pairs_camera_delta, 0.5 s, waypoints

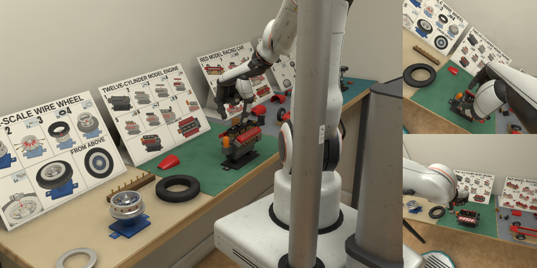R 101 -56 1296, 1 92 40, -78 -25 57, 30, tips 21 31 177, 22 102 178, 9 62 106, -14 57 94, -30 55 85. Base. Camera 641, -5 -92 -38

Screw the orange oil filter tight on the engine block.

done
